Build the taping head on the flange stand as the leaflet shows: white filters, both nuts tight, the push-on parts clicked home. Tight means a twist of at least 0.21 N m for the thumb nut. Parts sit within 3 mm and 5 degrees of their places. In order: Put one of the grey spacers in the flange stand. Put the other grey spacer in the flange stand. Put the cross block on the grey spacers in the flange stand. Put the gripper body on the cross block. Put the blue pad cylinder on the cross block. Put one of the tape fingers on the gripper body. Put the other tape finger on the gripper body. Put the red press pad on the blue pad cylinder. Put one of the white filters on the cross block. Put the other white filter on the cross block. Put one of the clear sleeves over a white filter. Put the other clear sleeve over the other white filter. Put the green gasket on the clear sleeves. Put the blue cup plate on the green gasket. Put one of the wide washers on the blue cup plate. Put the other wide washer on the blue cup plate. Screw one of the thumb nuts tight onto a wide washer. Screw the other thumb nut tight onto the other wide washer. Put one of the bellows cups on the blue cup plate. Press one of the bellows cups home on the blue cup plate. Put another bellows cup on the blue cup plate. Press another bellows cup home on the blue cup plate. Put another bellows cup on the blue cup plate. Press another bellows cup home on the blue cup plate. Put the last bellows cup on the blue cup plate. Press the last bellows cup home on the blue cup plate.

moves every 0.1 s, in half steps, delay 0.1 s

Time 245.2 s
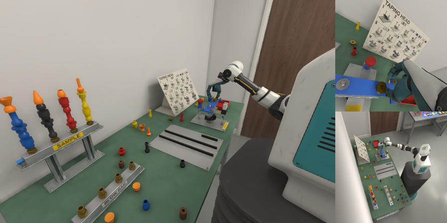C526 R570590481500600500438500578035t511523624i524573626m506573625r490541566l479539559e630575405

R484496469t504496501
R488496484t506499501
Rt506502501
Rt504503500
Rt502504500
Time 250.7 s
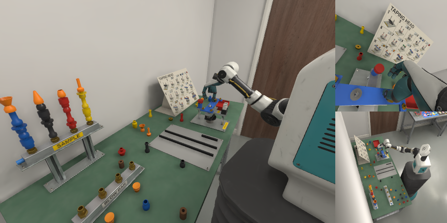C526 R561590480500600499438501578038t518520625i524573626m506573625r490541566l479539559e617580404

R513496535
R528494526t498500500
R537494510
R541496495
R535496477t499499500
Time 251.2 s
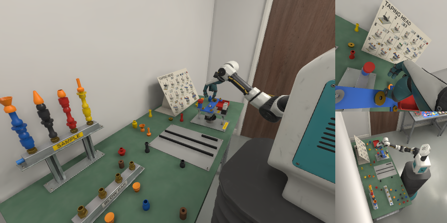C526 R567590485500600499438501578033t515525624i524573626m506573625r490541566l479539559e622576407

R525498463
R504496455t500497500
R487498455t502495501
R484496469t505496501
R488496484
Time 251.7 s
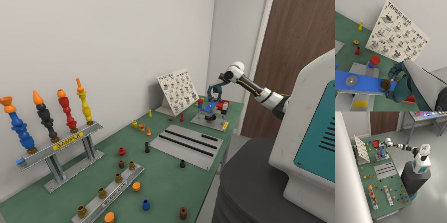C526 R569590477500600499438500578040t513518625i524573626m506573625r490541566l479539559e631576403

Rt504501500
Rt503502499
Rt502503499
R504496495500496500500t501504499
R506496487500490500500t501505500
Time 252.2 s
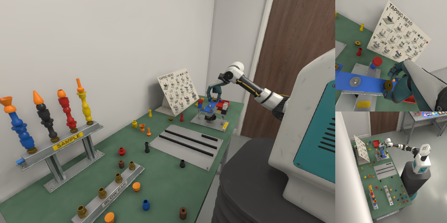C526 R569590477500600499437501578040t516518624i524573626m506573625r490541566l479539559e632576403

R506496485500468500500t500505500
R505496489500440500500t499502500
R503496497500420500500t498500500
R500496500499412502500
R498496499499410502500t499499500
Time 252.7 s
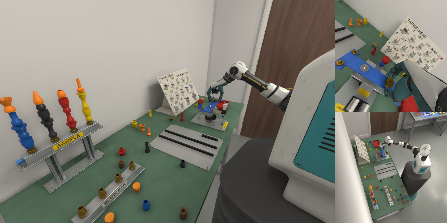C526 R570590475501600499407501538036t515522624i524573626m506573625r490541566l479539559e637568407

R497496497500410500500
R497496497500410500500
R499496498500410500500
R499496496500428500500
R499494496500460500500
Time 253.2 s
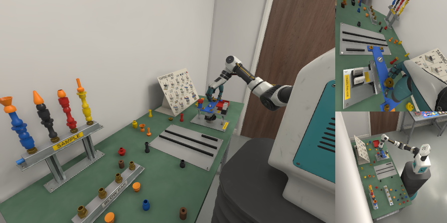C526 R570590475500600499406500465036t515522624i524573626m506573625r490541566l479539559e616564416

R501496496
hold
hold
hold
hold
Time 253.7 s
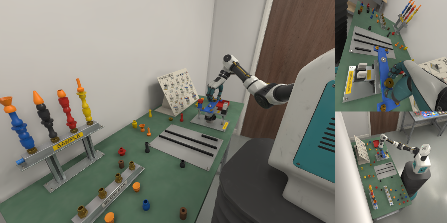C526 R570590475501600499408500460036t515522624i524573626m506573625r490541566l479539559e614564416

Rt500511500i500488500m500489500
hold
Rt500510500i500493499m500490500
Rt500501499i500497499m500499500
Rt501511497i499493498m500496498r500500499
Rt502521494i498488497m499492496r500500497l500500498
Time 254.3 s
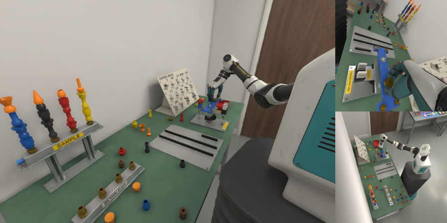C526 R570590475501600499408501460023t515526625i524563626m507564625r490541565l479539559e614564416

Rt503528490i497486495m499489494l501500497
Rm499489495r500500497
R499496496502510501500t504527490i498485495r500500497l501501497
R499494496502528501500t505527491
R499494496500542500500r500500497l500500498
R499494496500548500500l500500498
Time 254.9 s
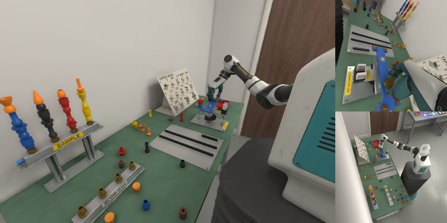C526 R570591475501600500404501471020t513527624i525562626m506563625r490541561l479540555e620566414

R499494496500548500500r500501497l500500498
R499494496502548501500
R499496496500548500500
R499494496500548500500t507527491r499501498l500501499
R499494498500550500500
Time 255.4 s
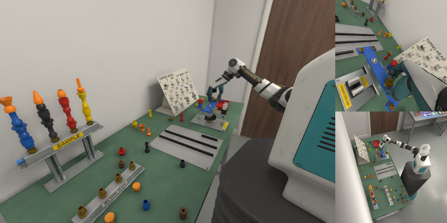C526 R570591475501600499401501512020t512527624i525562625m506563625r490541558l479540552e632567410

R499496498502548501500
R499496498502548501500t508527490r500501499l500501499
R499494496502548501500
R499494498500548500500
R499496498500548500500t509527490m500488495
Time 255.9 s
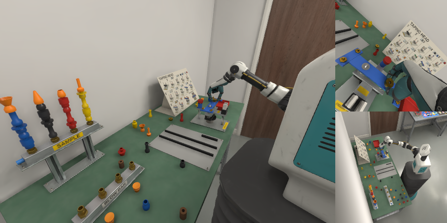C526 R570590475500600499414500551021t512527624i525562625m506564625r490543556l478541551e639569405

R499496498500550500500
R501494498501550498500
R501494498501548498500
R501496498501548498500
R501496498500548500500
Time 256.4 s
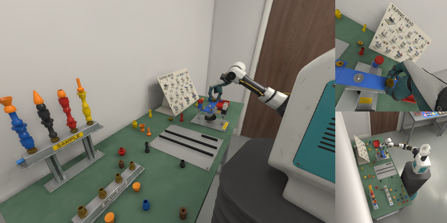C526 R570591475500600499442501581020t516528624i525561625m506564625r490543556l478541551e633577402

R501494498500550500500
R499494498501550498500
R499496496501548498500
R499494496501540498500
R501494496501530498500t505526491m499486494
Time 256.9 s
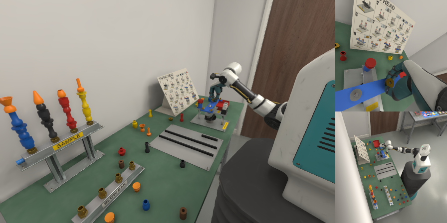C526 R570591475499600499480500598019t515528624i525561625m507565625r490543556l478541551e618585399

R501496496501522498500
R501494496500518500500
R501494496500516500500
R501496496500516500500
R501496496500516500500
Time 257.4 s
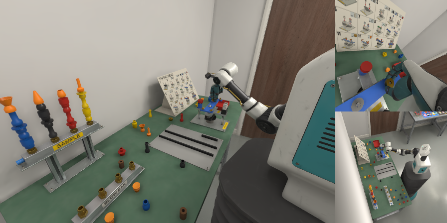C526 R569591475499600500497500600019t514529624i525561625m507565625r490543556l478541551e611587398

R501494496500516500500
R501494496500516500500
R501496496501518498500
R501496496501518498500
R501494496500516500500t508525491i496487495m499484493
